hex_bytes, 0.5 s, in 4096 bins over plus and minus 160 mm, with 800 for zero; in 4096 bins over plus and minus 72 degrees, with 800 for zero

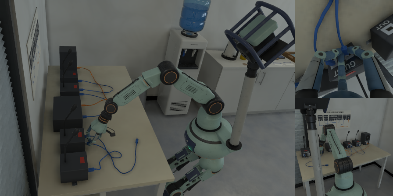R -177 1021 1059, -39 90 -21, -66 -43 -62, 10, tips 0 -13 146, 16 9 147, -6 -5 142. Base. Camera 1821, 8 54 84, 99 -14 0

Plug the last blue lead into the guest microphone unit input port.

7FB80A8038017F8803FFF8008008008077F6808800800800800800800
